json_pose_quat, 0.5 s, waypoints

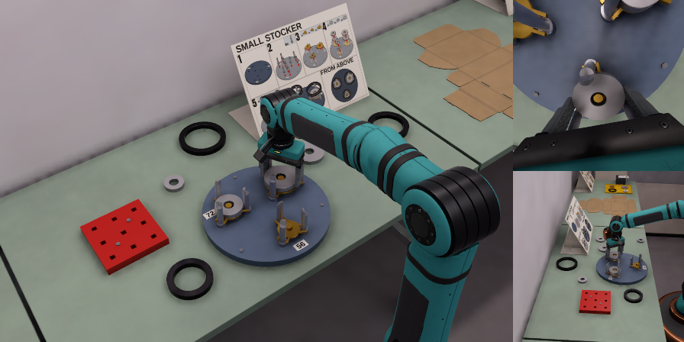R 589 130 859, -1 0 -100, 63 77 0, 87. Camera -428 429 1899, 70 -16 -69, -24 -97 -2
{"arm": {"position": [0.589, 0.130, 0.859], "rotation": [0.003, -0.336, -0.942, 0.000], "gripper": 0.087}}

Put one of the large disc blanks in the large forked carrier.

{"arm": {"position": [0.588, 0.130, 0.855], "gripper": 0.101}}
